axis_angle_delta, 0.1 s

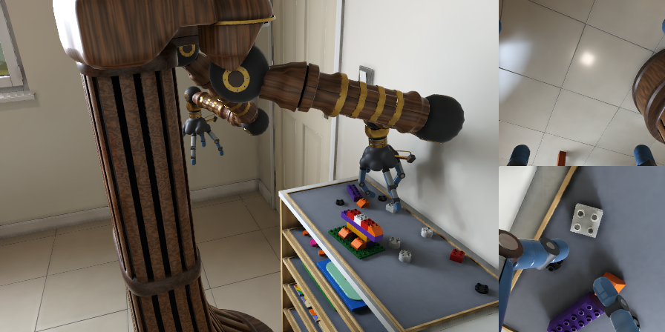R 675 -65 68, 15 -6 -99, -93 34 -16, 45, tips 0 -32 178, 146 0 157, 0 32 179, -146 0 158. L 251 731 14, -1 0 -100, 86 -50 0, 195, tips 0 110 179, 110 0 179, 0 -110 179, -110 0 179. Base. Camera -238 -1031 767, 36 83 -42, 91 -41 -4

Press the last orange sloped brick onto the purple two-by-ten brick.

right position: 2.8 2.6 -1.3; rotation: -0.04 -0.34 -0.94 2.9; gripper: 4.5; thumb: 0.0 0.0 0.0; index: -0.1 0.0 0.1; middle: 0.0 0.0 0.0; ring: 0.1 0.0 0.1
left position: 0.0 0.0 0.0
base: 0.0 0.0 0.0
